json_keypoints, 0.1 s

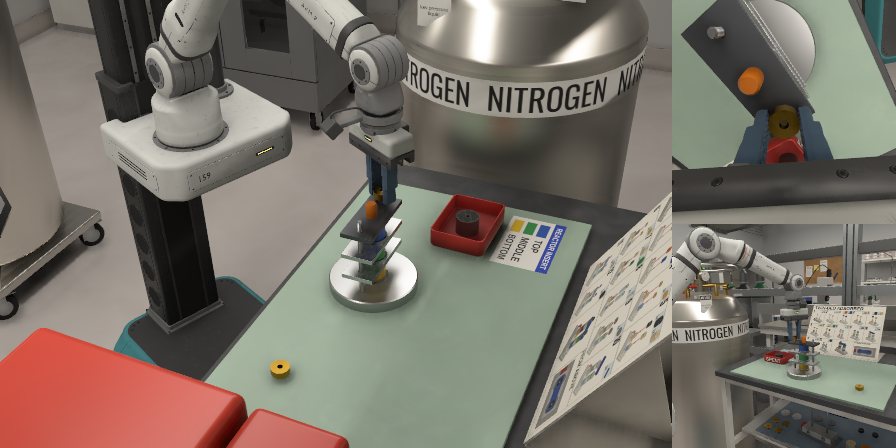R 668 14 170, 0 1 -100, -100 10 0, 27. Base. Camera 1519 -741 900, -65 50 -57, 64 77 -5
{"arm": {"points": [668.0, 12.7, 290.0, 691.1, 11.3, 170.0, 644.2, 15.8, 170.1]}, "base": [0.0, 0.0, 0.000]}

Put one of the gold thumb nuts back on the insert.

{"arm": {"points": [669.3, 12.9, 288.8, 683.1, 3.6, 168.5, 652.7, 23.6, 169.0]}, "base": [0.0, 0.0, -0.001]}
